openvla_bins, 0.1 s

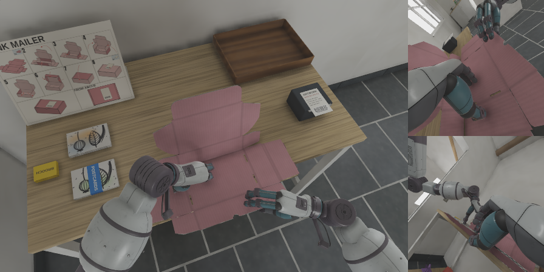R 158 217 824, -83 11 55, -52 -52 -68, 34, tips 22 29 153, 30 84 155, 6 84 154. L -42 156 869, -11 36 93, -90 36 -25, 80, tips 21 -7 153, 30 -107 154, 6 -108 154. Base. Camera 1658, 1 -50 -87

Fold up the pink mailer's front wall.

125 119 124 126 140 125 66 128 129 128 128 128 128 128 128 128 128 128 128 128 128 128 177 128 128 128 128 127 128 128 128 128 128 128 128
